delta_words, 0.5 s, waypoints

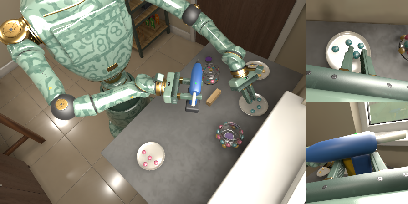R 73 589 399, 98 0 -20, -20 -1 -98, 50. L 309 775 450, 37 72 -59, -84 -2 -55, 17. Base. Camera 1625, -13 84 52, 99 16 0

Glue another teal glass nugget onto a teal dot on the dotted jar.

R up 1 close 2 L left 54 up 94 away 33 tipnear 2 ccw 27 tipleft 30 close 3 B500500500
